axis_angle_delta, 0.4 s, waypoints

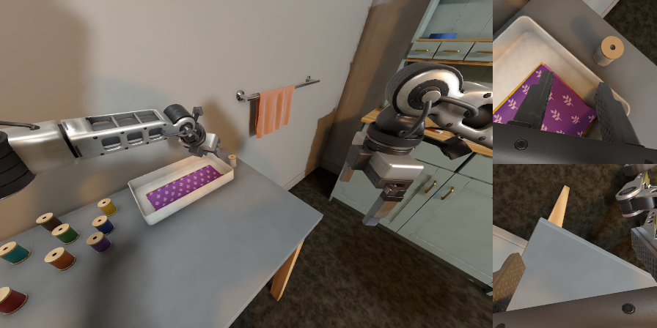R 330 -275 162, 0 0 -100, -97 23 0, 108. L 638 44 99, 52 -26 -81, -44 -90 0, 43. Base. Camera 126 -12 423, 79 -11 -60, -14 -99 0

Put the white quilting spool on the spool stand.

right position: 0.0 0.0 0.0; rotation: 0.93 0.37 -0.01 0.1
left position: 4.7 -7.3 -2.1; rotation: -0.05 -0.08 -1.00 10.3
base: 0.0 0.0 0.0
